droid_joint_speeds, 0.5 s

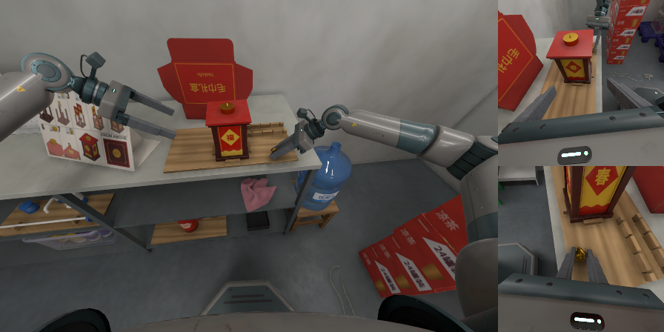R joints 78 50 -84 105 -81 50 -27, 633 -124 870, 17 64 -75, 97 -26 0, 27. L joints 75 63 -59 107 -65 66 -33, 608 236 1043, 23 -73 -64, -96 -29 0, 128. Torso joints 626. Base. Camera 134 -2 1350, 67 -2 -74, -3 -100 0

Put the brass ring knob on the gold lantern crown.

[0.22, -0.01, 0.05, 0.04, 0.12, 0.16, 0.12, 1.00, 0.01, 0.00, 0.00, 0.00, 0.00, 0.00, 0.00, 0.00, -0.003, 0.000, 0.000, 0.000]
